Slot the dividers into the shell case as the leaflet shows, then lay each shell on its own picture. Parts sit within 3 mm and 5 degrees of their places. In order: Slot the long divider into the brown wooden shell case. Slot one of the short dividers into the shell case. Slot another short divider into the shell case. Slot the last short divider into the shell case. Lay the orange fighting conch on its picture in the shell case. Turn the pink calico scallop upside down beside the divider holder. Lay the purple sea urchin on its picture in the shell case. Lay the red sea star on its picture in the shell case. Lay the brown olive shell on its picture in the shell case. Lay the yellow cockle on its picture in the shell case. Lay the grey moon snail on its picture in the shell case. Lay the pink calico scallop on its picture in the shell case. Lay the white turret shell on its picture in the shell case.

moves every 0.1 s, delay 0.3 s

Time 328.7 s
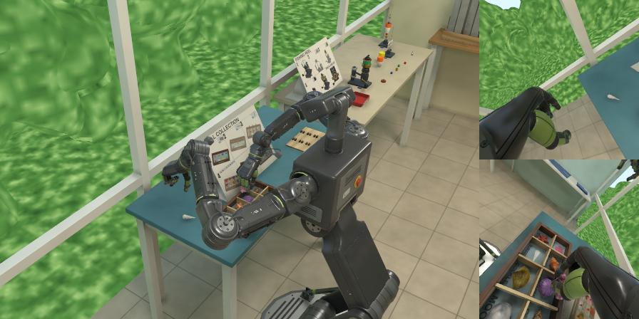C535 R514828655501600501437501422001t515535624i516556625m507545563r490542556l478542551e585757716 L450769585501600500588500452030t515484624i515422625m506456574r490460566l479461560e491747505

R482508467
R489510478500499501500
R495509490
R499506497
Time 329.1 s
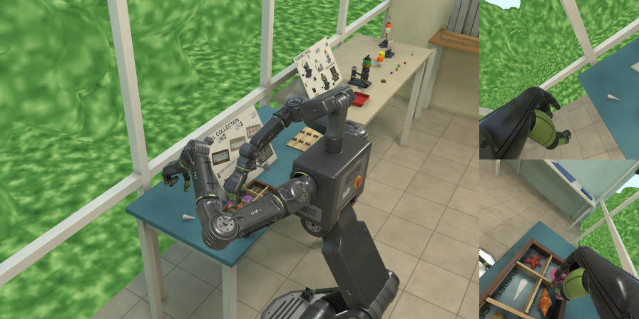C535 R501830634500600501442501419001t515535624i516556625m507545563r490542556l478542551e565758704 L450769585501600500588500452030t515484624i515422625m506456574r490460566l479461560e491747505

R501503500499500500500
hold
hold
hold
